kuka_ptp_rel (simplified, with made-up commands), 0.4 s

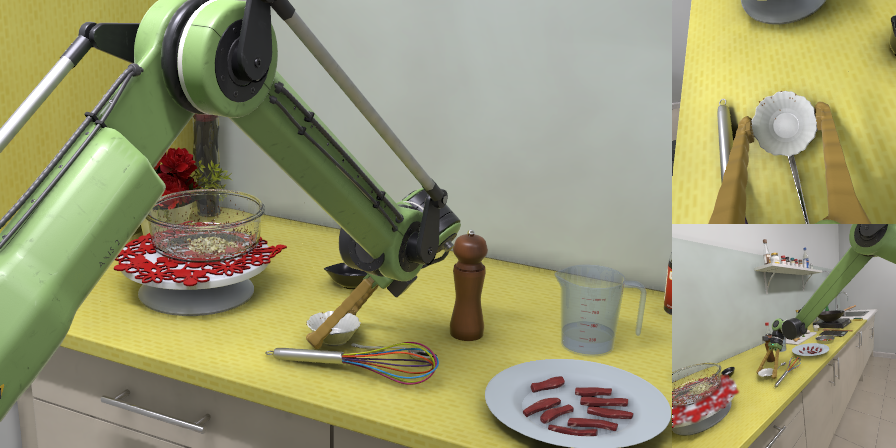R joints 7 54 131 38 93 84, 895 55 904, 0 61 -79, 100 0 0, 87. Torso joints 303. Camera -454 -716 1631, 82 46 -34, 49 -87 0

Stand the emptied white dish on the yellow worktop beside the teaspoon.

PTP_REL {A1 -0.01, A2 0.04, A3 0.01, A4 -0.02, A5 0.05, A6 0.04}
GRIP(96.0)
